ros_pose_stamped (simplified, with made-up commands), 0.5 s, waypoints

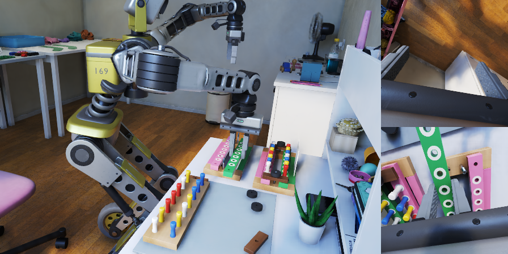R 376 -326 73, 0 0 -100, -93 36 0, 23. L 416 208 272, 0 0 -100, 0 100 0, 110. Base. Camera 199 -1128 448, 4 94 -35, 100 -2 5
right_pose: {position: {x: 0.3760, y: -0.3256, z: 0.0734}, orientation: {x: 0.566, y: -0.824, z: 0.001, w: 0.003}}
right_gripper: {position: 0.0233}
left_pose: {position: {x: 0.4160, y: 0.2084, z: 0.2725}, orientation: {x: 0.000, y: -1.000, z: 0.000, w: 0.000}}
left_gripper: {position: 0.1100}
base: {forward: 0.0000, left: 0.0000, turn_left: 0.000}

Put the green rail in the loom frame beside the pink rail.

right_pose: {position: {x: 0.3986, y: -0.2345, z: 0.0709}, orientation: {x: 0.570, y: -0.822, z: 0.001, w: 0.000}}
right_gripper: {position: 0.0003}
left_pose: {position: {x: 0.4160, y: 0.2085, z: 0.2724}, orientation: {x: 0.000, y: -1.000, z: 0.000, w: 0.000}}
